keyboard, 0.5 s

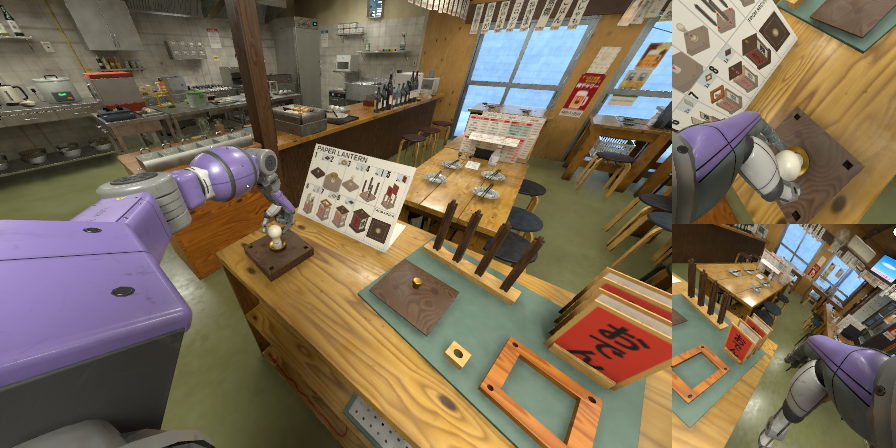R 504 201 -49, 0 100 0, 65 0 76, 96, tips 15 -12 123, 21 106 124, 4 106 125, -13 107 122. L -194 448 559, -40 88 -26, -74 -48 -48, 34, tips 15 -13 124, 15 -80 125, 6 -44 74, -10 -40 66. Base. Head 40 37. Camera 556, 0 60 80, 100 0 0

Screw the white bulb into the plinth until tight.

L> a2 w1 q61
